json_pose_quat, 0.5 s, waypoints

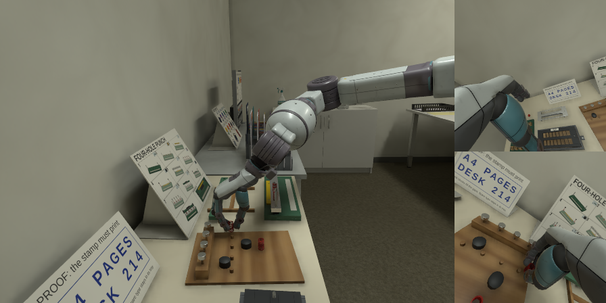R 812 -227 48, 1 0 -100, 98 -19 1, 8, tips 21 43 153, 34 71 155, 9 72 154. L 725 149 590, 0 0 -100, -99 -12 0, 119, tips 22 14 152, 30 -130 154, 6 -130 154. Camera 868 541 479, -7 -96 -26, -100 8 -4
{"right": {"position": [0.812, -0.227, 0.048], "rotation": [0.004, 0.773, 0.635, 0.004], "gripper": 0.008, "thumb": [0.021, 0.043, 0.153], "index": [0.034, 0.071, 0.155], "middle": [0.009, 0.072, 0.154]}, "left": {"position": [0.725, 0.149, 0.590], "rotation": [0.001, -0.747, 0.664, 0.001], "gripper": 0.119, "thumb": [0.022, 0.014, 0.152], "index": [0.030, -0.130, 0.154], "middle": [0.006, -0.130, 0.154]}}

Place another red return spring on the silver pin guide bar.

{"right": {"position": [0.771, -0.287, 0.089], "rotation": [0.004, 0.762, 0.648, 0.004], "gripper": 0.000, "thumb": [0.021, 0.048, 0.152], "index": [0.033, 0.067, 0.154], "middle": [0.008, 0.071, 0.154]}, "left": {"position": [0.725, 0.149, 0.589]}}
